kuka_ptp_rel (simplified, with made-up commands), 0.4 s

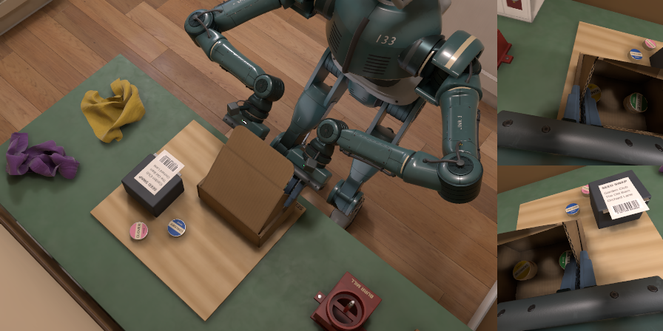R joints 64 34 -74 121 -156 91 77, 505 -96 120, 75 1 -66, 0 -100 -1, 3. L joints 101 33 -113 122 -142 76 103, 501 100 123, 74 1 -67, 0 -100 -1, 5. Torso joints 364. Base. Camera 957 352 1290, -35 -29 -89, -67 74 2

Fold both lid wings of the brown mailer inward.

R: PTP_REL {A1 -0.25, A2 0.27, A3 -0.41, A4 0.23, A5 -0.47, A6 -0.41, A7 -0.24}
R: GRIP(5.0)
L: PTP_REL {A1 -0.33, A2 0.08, A3 -0.40, A4 0.29, A5 -0.96, A6 0.00, A7 0.06}
L: GRIP(20.2)
SET_torso({t1 1.0})
